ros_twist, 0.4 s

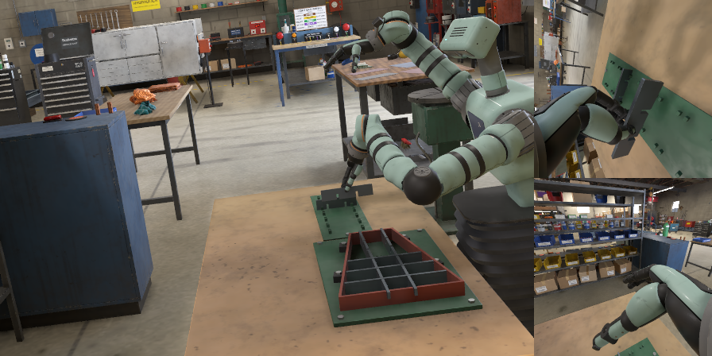R 503 -43 431, 54 51 -67, 75 -66 10, 81, tips 13 -10 103, 18 89 104, 3 90 105. L 523 69 101, 43 20 -88, -7 98 19, 1, tips 13 -33 104, 18 -46 105, 4 -46 105. Base. Camera 587 1933 646, 8 -96 -25, -99 -5 -13

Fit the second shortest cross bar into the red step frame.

right_twist: {linear: {x: -0.001, y: 0.001, z: 0.000}, angular: {x: 0.00, y: 0.00, z: 0.00}}
right_gripper: {position: 0.081}
right_thumb: {thumb_x: 0.000, thumb_y: 0.000, thumb_z: 0.000}
right_index: {index_x: 0.000, index_y: 0.000, index_z: 0.000}
right_middle: {middle_x: 0.000, middle_y: 0.000, middle_z: 0.000}
left_twist: {linear: {x: -0.036, y: 0.232, z: 0.000}, angular: {x: -0.09, y: 0.00, z: -0.01}}
left_gripper: {position: 0.000}
left_thumb: {thumb_x: 0.000, thumb_y: 0.000, thumb_z: 0.000}
left_index: {index_x: 0.000, index_y: 0.000, index_z: 0.000}
left_middle: {middle_x: 0.000, middle_y: 0.000, middle_z: 0.000}
cmd_vel: {linear: {x: 0.000, y: 0.000}, angular: {z: 0.000}}
